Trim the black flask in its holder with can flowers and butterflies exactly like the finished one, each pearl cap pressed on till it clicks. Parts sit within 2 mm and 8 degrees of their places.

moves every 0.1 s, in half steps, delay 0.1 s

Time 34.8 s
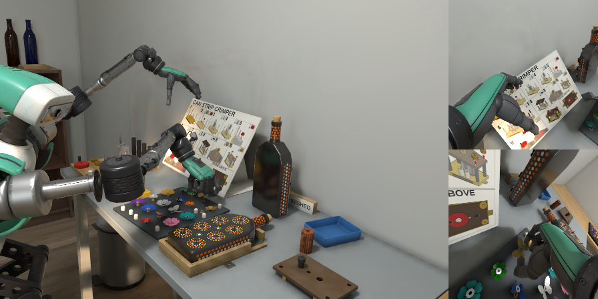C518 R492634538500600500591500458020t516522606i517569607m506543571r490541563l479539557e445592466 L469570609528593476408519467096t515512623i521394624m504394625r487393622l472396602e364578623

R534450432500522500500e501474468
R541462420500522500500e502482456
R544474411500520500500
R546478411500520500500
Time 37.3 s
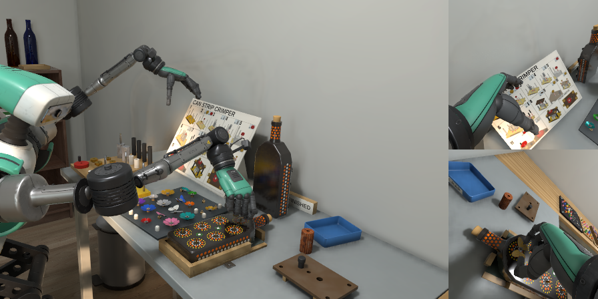C518 R518627487500600500561500421020t516522606i517569607m506543571r490541563l479539557e445589443 L469570609528593476408519467096t515512623i521394624m504394625r487393622l472396602e364578623

hold
R500504500
R500510500
R499512498
R499508498i500499500
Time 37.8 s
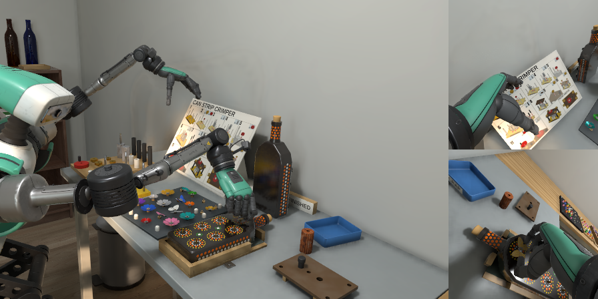C518 R518628487500600500561500421020t516522606i517569607m506543571r490541563l479539557e445590443 L469570609528593476408519467096t515512623i521394624m504394625r487393622l472396602e364578623

hold
R498500501t500499500i500501500
Rt500498500i500502500
Rt500497500i500503500
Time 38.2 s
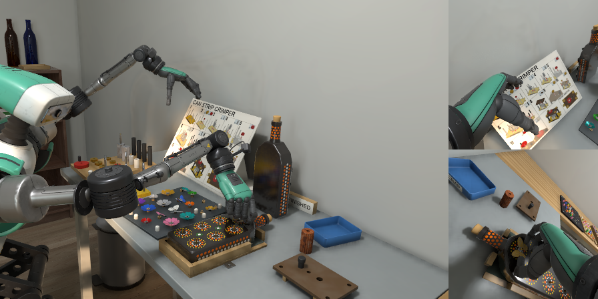C518 R518629487500600500561500421020t516522606i517569607m506543571r490541563l479539557e445591443 L469570609528593476408519467096t515512623i521394624m504394625r487393622l472396602e364578623

Rt499497500i499505500m500500501r500500501l500500501
Rt500498500m500500502r500500502l500500502
Rm500500503
Ri500501500r500500502l500500502
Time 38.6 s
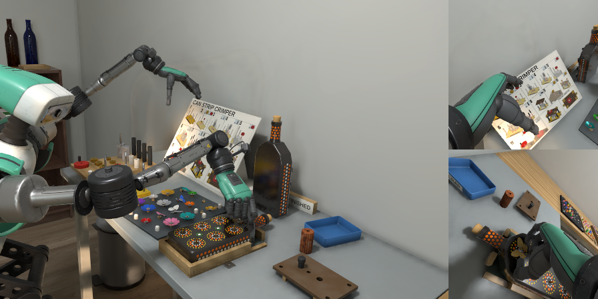C518 R517629487500600500561500421026t516518606i516574607m506543572r490541564l479539558e445591443 L469570609528593476408519467096t515512623i521394624m504394625r487393622l472396602e364578623

hold
hold
R500492500
R497484499t500498501i500503500
R489474501500494500500
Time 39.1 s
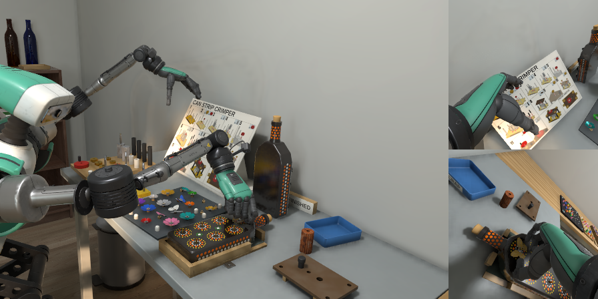C518 R517628487500600500561500421027t516518606i516575608m506543574r490541566l479539560e445590443 L469570609528593476408519467096t515512623i521394624m504394625r487393622l472396602e364578623

R478472505500486500500
R452476512500478500500e490486460
R426482518500474500500e486486448
R409486521499472498500e485480449
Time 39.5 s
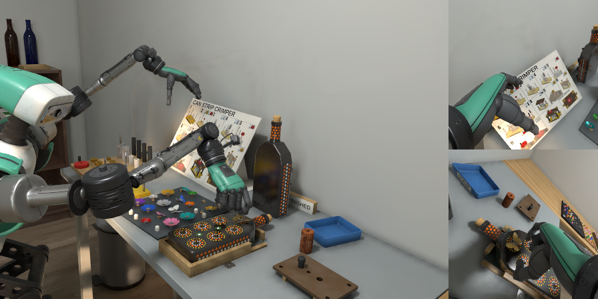C518 R510623489500600500570500428030t516516607i516578607m506543574r490541566l479539560e444588439 L469570609527593476408519467096t515512623i521394624m504394625r487393622l472396602e364578623

R401494523500474500500e480468454
R398504524501476502500e480472458
R399510526501476502500e482472466
R402524524499474503500e486482473
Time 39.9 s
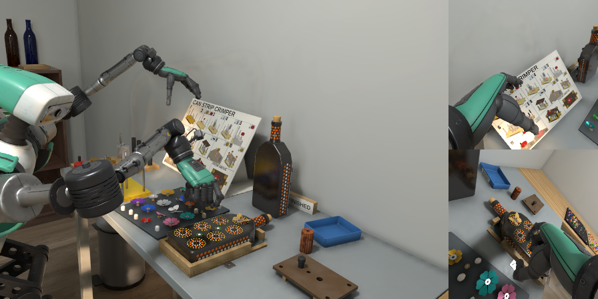C518 R489623494501600500582499443030t516516607i516578607m506543574r490541566l479539560e440583428 L469570609528593476408519467096t515512623i521394624m504394625r487393622l472396602e364578623

R407532522499472503500e491494478
R427544516501474502500e495508482
R452552512501478502500e498514488
R477544508
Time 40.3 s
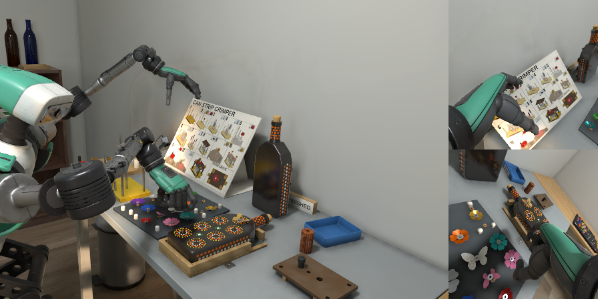C518 R472631498501600500591500459030t516516607i516578607m506543574r490541566l479539560e438581423 L469570609528593476408519467096t515512623i521394624m504394625r487393622l472396602e364578623

R490530503500496500500
R497516499
R499506498
hold
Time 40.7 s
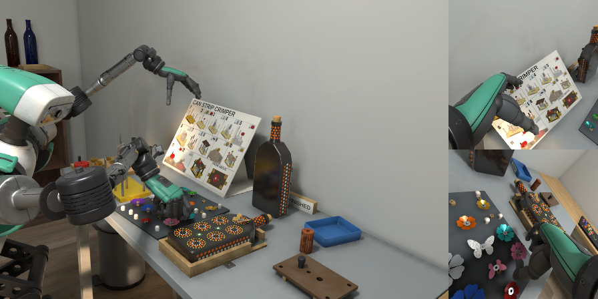C518 R470636498500600500593500463030t516516607i516578607m506543574r490541566l479539560e438584422 L469570609528593476408519467096t515512623i521394624m504394625r487393622l472396602e364578623

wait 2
R498504501
R496512502
R496514502
R498512501
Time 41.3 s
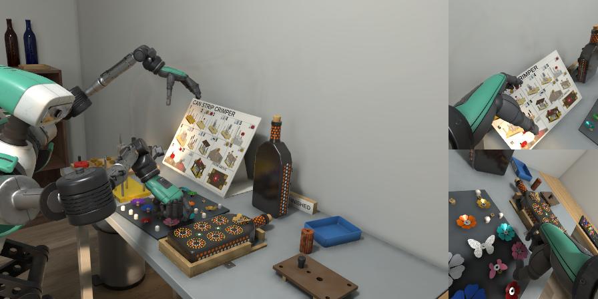C518 R470638499500600500593500463030t516516607i516578607m506543574r490541566l479539560e438584423 L469570609528593476408519467096t515512623i521394624m504394625r487393622l472396602e364578623

R500510500
R500508500
hold
hold
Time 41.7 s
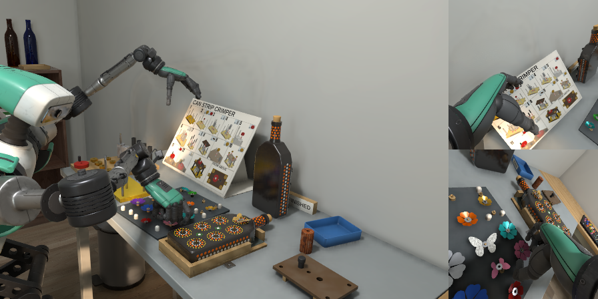C518 R470640499500600500593500462030t516516607i516578607m506543574r490541566l479539560e439585423 L469570609528593476408519467096t515512623i521394624m504394625r487393622l472396602e364578623

Rt500502499i500497500
Rt500504499i500495500
Rt500506499i500495500
Ri500495500
Ri500495500
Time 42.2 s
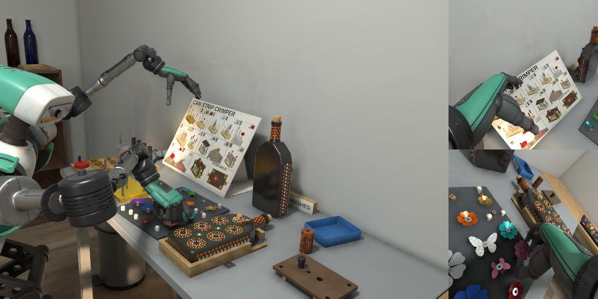C518 R470640499500600500593500463024t516520606i516573607m506543574r490541566l479539560e439585423 L469570609528593476408519467096t515512623i521394624m504394625r487393622l472396602e364578623

Rt500502500i500495500
Rt500498500i500499500
Rm500500498r500500498l500500498
hold
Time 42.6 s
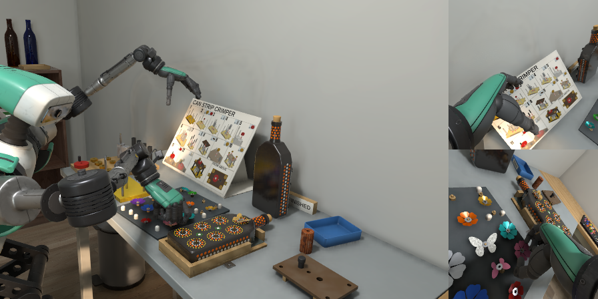C518 R470640499500600500593500463021t516520606i517570608m506543574r490541566l479539559e439585423 L469570609528593476408519467096t515512623i521394624m504394625r487393622l472396602e364578623

Rt500502500i500498500m500500497r500500498
Rl501500499
Rr500500499
Ri500498499
R499498498
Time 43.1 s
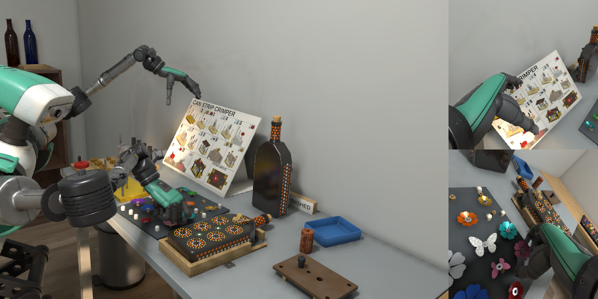C518 R470640499500600500593500463021t516521607i517570608m506543571r490541563l479539557e439585423 L469570609528593476408519467096t515512623i521394624m504394625r487393622l472396602e364578623

R499492498
R500482500
R500466500
R504454495
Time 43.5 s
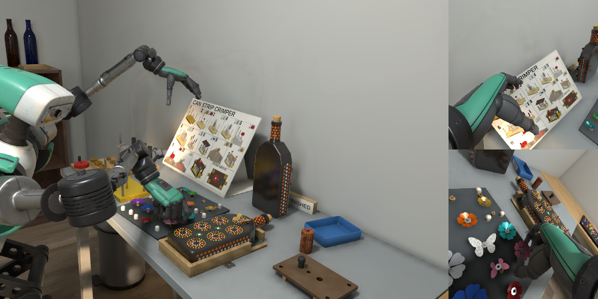C518 R470638499500600500593500463021t516521607i517570608m506543570r490541563l479539557e439585423 L469570609528593476408519467096t515512623i521394624m504394625r487393622l472396602e364578623

R522438486
R543432475e485478485
R565440464e484480483
R581456455
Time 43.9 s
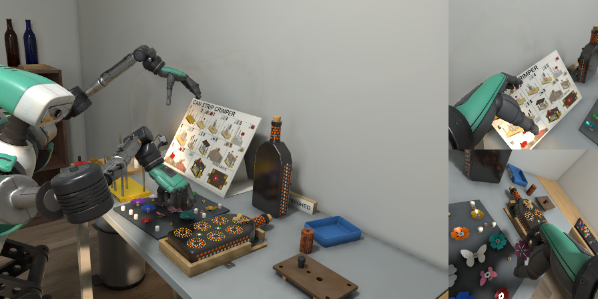C518 R475626496500600500593500462021t516521607i517570608m506543570r490541563l479539557e437581421 L469570609528593476408519467096t515512623i521394624m504394625r487393622l472396602e364578623

R589474451500502500500
R593486449500502500500
R594496446
R592504447
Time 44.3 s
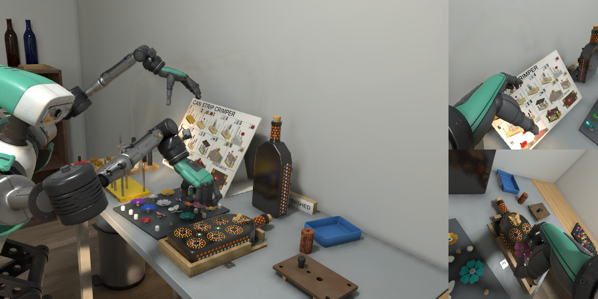C518 R493620486499600500592501462021t516521607i517570608m506543570r490541563l479539557e435581417 L469570609528593476408519467096t515512623i521394624m504394625r487393622l472396602e364578623

R582510454
R571516463e505506504
R546518476499502498500
R523518488
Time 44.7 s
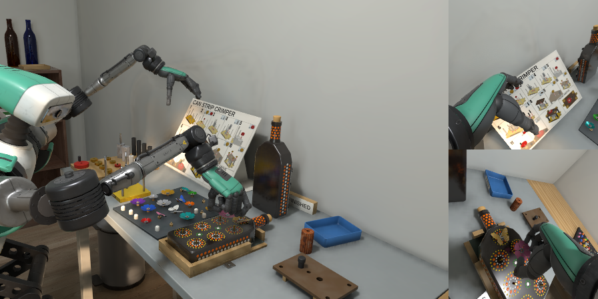C518 R511622476499600500592501462021t516521607i517570608m506543570r490541563l479539557e436584418 L469570609528593476408519467096t515512623i521394624m504394625r487393622l472396602e364578623

R508514498
hold
R498502501
hold
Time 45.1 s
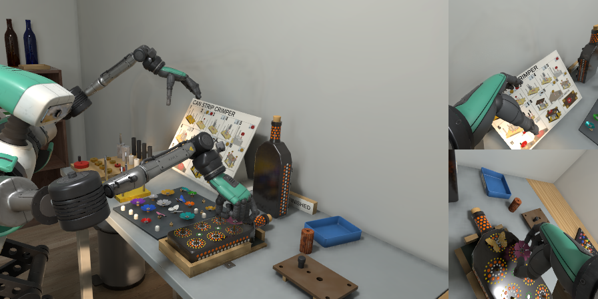C518 R514624474500600500592500461021t516521607i517570608m506543570r490541563l479539557e436585418 L469570609528593476408519467096t515512623i521394624m504394625r487393622l472396602e364578623

hold
hold
R497502499
R496504500500502500500
R497504499
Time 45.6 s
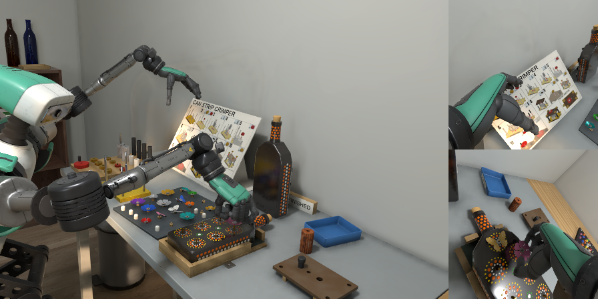C518 R514625474500600500592500461021t516521607i517570608m506543570r490541563l479539557e436585418 L469570609528593476408519467096t515512623i521394624m504394625r487393622l472396602e364578623

R500504500
R500506500
R500506500
R500504500
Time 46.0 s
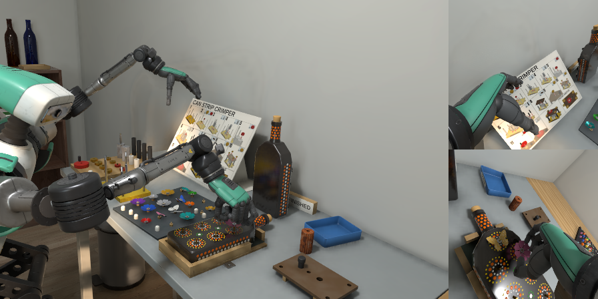C518 R514626475500600500592500460021t516521607i517570608m506543570r490541563l479539557e436585418 L469570609528593476408519467096t515512623i521394624m504394625r487393622l472396602e364578623

hold
hold
hold
R497504499
R497510499
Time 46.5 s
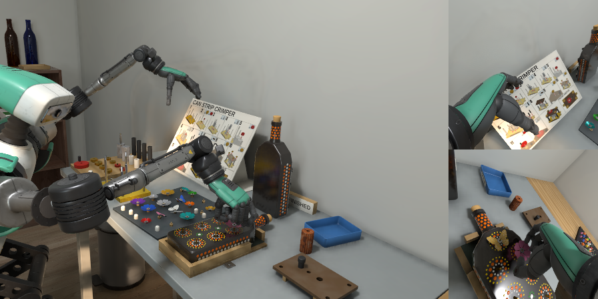C518 R514627475500600500592500460021t516521607i517570608m506543570r490541563l479539557e436585418 L469570609528593476408519467096t515512623i521394624m504394625r487393622l472396602e364578623

R500512500
R500508500
Ri500499500
Rt500499500i500501500
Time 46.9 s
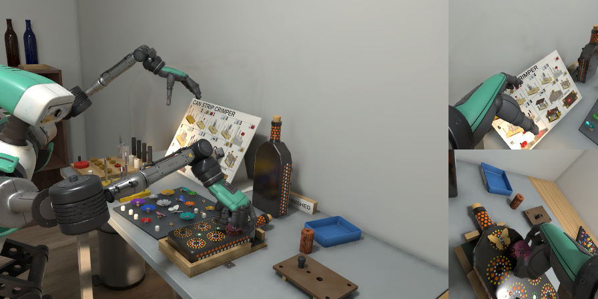C518 R513629475500600500592500460021t516521607i517570608m506543570r490541563l479539557e436586418 L469570609528593476408519467096t515512623i521394624m504394625r487393622l472396602e364578623

Rt500498500i500502500
R500500500t500497500i500502500
Rt499495500i499506499m500500501r500500501l500500501
Rt499497500i499505500m500500502r500500502l500500502
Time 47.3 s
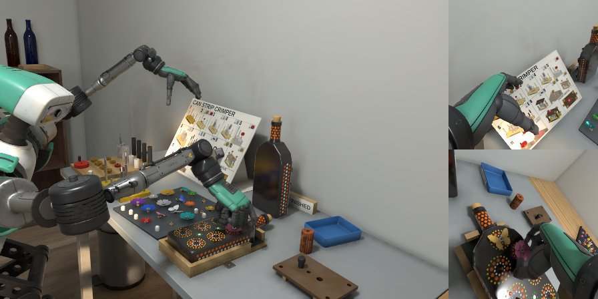C518 R514629474500600500592500460024t516519607i517573608m506543571r490541563l479539557e436586417 L469570609528593476408519467096t515512623i521394624m504394625r487393622l472396602e364578623

Rt500499500m500500503
Rr500500502
Rl500500501
Rm500500501
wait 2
R498490501
